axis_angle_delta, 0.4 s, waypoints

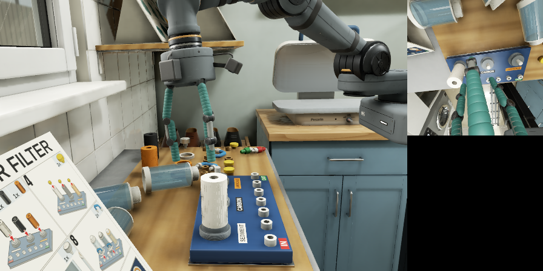R 603 314 1015, -10 10 -99, 55 -82 -14, 77. Base. Camera 545 945 1207, 7 -97 -24, -100 -7 -3

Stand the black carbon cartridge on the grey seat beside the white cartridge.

position: 5.8 -14.1 -1.2; rotation: -0.60 -0.10 0.79 23.2; gripper: 8.2
